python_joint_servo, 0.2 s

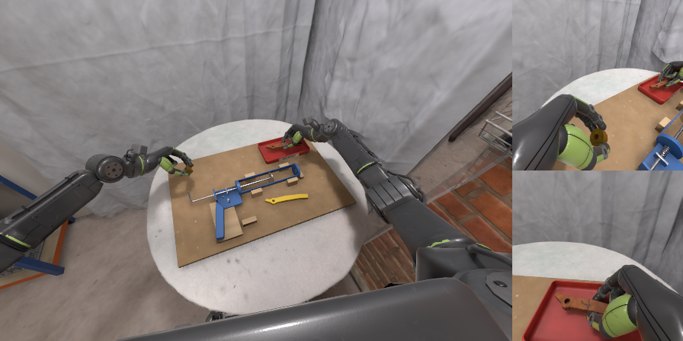R joints 47 27 -33 47 80 -46 -2, 660 -222 46, 1 60 -80, 100 0 0, 5, tips 15 33 124, 16 62 125, 7 45 63, -10 43 56, -22 42 51. L joints 44 51 -56 94 80 -37 32, 533 152 114, -8 -64 -77, -99 14 -1, 19, tips 15 -29 124, 24 -62 125, 6 -65 125, -10 -43 56, -22 -42 51. Torso joints 423. Base. Head -9 52. Camera 98 -12 625, 61 -10 -79, -16 -99 0
right.servo_j([0.818, 0.467, -0.581, 0.816, 1.392, -0.809, -0.030])
right.gripper.move(0.005)
right.move_thumb(0.015, 0.033, 0.124)
right.move_index(0.016, 0.062, 0.125)
right.move_middle(0.007, 0.045, 0.063)
right.move_ring(-0.010, 0.043, 0.056)
right.move_little(-0.022, 0.042, 0.051)
left.servo_j([0.772, 0.892, -0.985, 1.640, 1.404, -0.638, 0.555])
left.gripper.move(0.019)
left.move_thumb(0.015, -0.029, 0.124)
left.move_index(0.024, -0.062, 0.125)
left.move_middle(0.006, -0.065, 0.125)
left.move_ring(-0.010, -0.043, 0.056)
left.move_little(-0.022, -0.042, 0.051)
torso.move(0.423)
base.move(0.000, 0.000, 0.000)
head.move(-0.158, 0.908)

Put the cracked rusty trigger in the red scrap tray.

right.servo_j([0.812, 0.449, -0.569, 0.772, 1.408, -0.797, -0.081])
right.gripper.move(0.000)
right.move_thumb(0.017, 0.052, 0.118)
right.move_index(0.019, 0.045, 0.119)
right.move_little(-0.021, 0.041, 0.052)
left.gripper.move(0.004)
left.move_thumb(0.015, -0.039, 0.121)
left.move_index(0.023, -0.059, 0.124)
left.move_middle(0.006, -0.058, 0.123)
left.move_ring(-0.011, -0.042, 0.056)
left.move_little(-0.022, -0.042, 0.050)
head.move(-0.160, 0.907)
